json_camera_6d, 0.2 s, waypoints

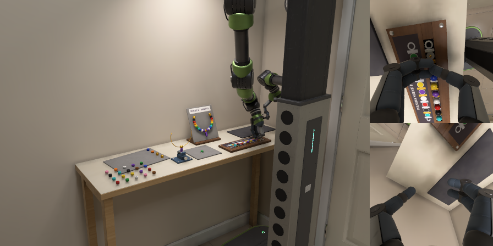R 546 -54 2066, 0 93 36, -98 -8 20, 60, tips 0 -39 137, 12 38 139, -12 38 139. L 426 89 1971, 11 92 38, 35 32 -88, 0, tips 0 5 129, 12 -5 130, -12 -5 130. Base. Camera 1487, -1 -96 -29
{"right": {"position": [0.546, -0.054, 2.066], "rotation": [-0.219, 0.352, -0.910, -0.976, -0.080, 0.204], "gripper": 0.060, "thumb": [0.000, -0.039, 0.137], "index": [0.012, 0.038, 0.139], "middle": [-0.012, 0.038, 0.139]}, "left": {"position": [0.426, 0.089, 1.971], "rotation": [0.929, -0.228, 0.290, 0.353, 0.317, -0.880], "gripper": 0.000, "thumb": [0.000, 0.005, 0.129], "index": [0.012, -0.005, 0.130], "middle": [-0.012, -0.005, 0.130]}, "base": [0.000, 0.000, 0.000]}

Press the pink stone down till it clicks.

{"right": {"position": [0.546, -0.054, 2.066], "rotation": [-0.219, 0.353, -0.910, -0.976, -0.080, 0.204], "gripper": 0.060, "thumb": [0.000, -0.039, 0.137], "index": [0.012, 0.038, 0.139], "middle": [-0.012, 0.038, 0.139]}, "left": {"position": [0.427, 0.096, 1.973], "rotation": [0.929, -0.229, 0.290, 0.353, 0.317, -0.880], "gripper": 0.000, "thumb": [0.000, 0.003, 0.128], "index": [0.012, -0.004, 0.130], "middle": [-0.012, -0.003, 0.130]}, "base": [0.000, 0.000, 0.000]}
